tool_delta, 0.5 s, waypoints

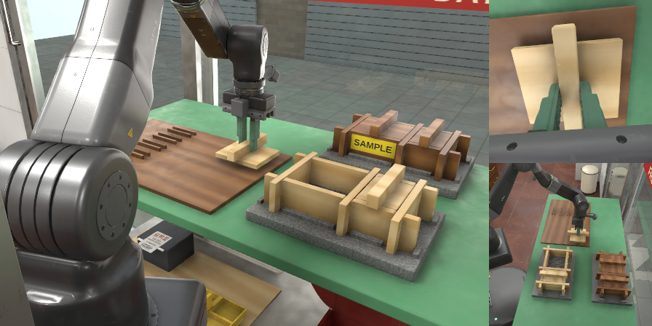R 11 384 930, 0 100 0, 82 0 -57, 19. Base. Camera 431, 0 42 91, 100 -1 0

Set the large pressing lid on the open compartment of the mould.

R485534406500500500481
